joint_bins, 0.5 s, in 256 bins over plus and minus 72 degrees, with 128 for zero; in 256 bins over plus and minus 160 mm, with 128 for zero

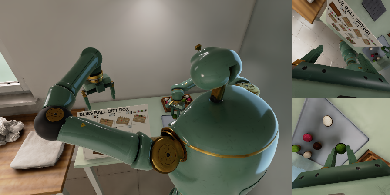R joints 90 43 -112 114 -126 82 -58, 390 -190 99, -1 -1 -100, 95 31 -1, 31. L joints 137 51 -112 101 159 -121 88, 425 277 433, 0 0 -100, 0 -100 0, 110. Torso joints 416. Base. Camera -178 433 891, 66 -44 -61, -58 -81 -3

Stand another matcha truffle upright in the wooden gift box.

129 130 129 89 147 123 85 65 128 128 128 128 128 128 128 255 128 128 128 128
